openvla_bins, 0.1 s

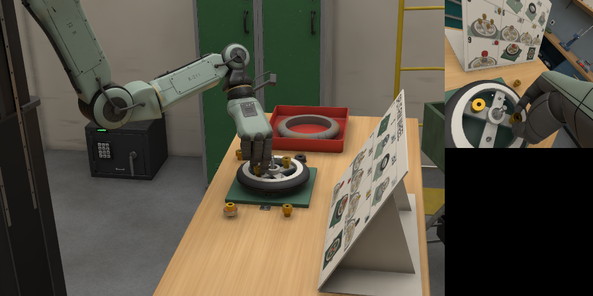R 88 42 1703, 4 91 41, 27 38 -88, 6, tips 13 39 148, 23 73 150, 8 54 76, -13 52 68. Camera 804, -5 -91 -41

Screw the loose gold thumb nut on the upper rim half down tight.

128 128 128 128 128 128 13 128 128 128 128 128 128 128 128 128 128 128 128
